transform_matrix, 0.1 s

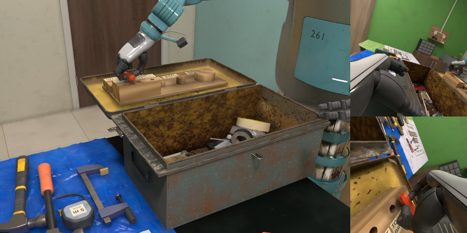R 574 -361 955, -1 -33 -94, 100 -1 0, 6, tips 18 31 107, 18 60 109, 6 44 64. L 377 159 1004, 1 -92 -39, -99 4 -12, 96, tips 15 12 123, 21 -106 124, 4 -106 125. Base. Camera 1089 452 1321, -58 -68 -45, -77 64 2
right matrix: 0.005 1.000 -0.006 0.574 0.943 -0.007 -0.332 -0.361 -0.332 -0.004 -0.943 0.955; gripper: 0.006; thumb: 0.018 0.031 0.107; index: 0.018 0.060 0.109; middle: 0.006 0.044 0.064
left matrix: -0.126 -0.992 0.010 0.377 -0.393 0.041 -0.919 0.159 0.911 -0.120 -0.395 1.004; gripper: 0.096; thumb: 0.015 0.012 0.123; index: 0.021 -0.106 0.124; middle: 0.004 -0.106 0.125
base: 0.000 0.000 0.000

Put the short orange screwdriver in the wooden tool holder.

right matrix: 0.006 1.000 -0.005 0.574 0.943 -0.007 -0.332 -0.361 -0.332 -0.003 -0.943 0.968; gripper: 0.000; thumb: 0.018 0.039 0.103; index: 0.020 0.050 0.104; middle: 0.006 0.044 0.063
